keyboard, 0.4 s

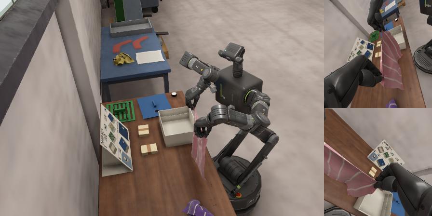R 106 977 1362, -1 100 9, -98 1 -21, 0, tips 13 41 126, 20 52 126, 4 51 127, -12 47 122, -27 49 110. L 146 977 1122, 0 100 0, 60 1 -80, 0, tips 13 -39 125, 17 -51 126, 4 -52 127, -13 -47 122, -28 -49 109. Base. Camera 1356, -4 58 81, 100 7 0

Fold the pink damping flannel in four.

R> d35 f15 w3 k4 l1 L> d34 f16 w7
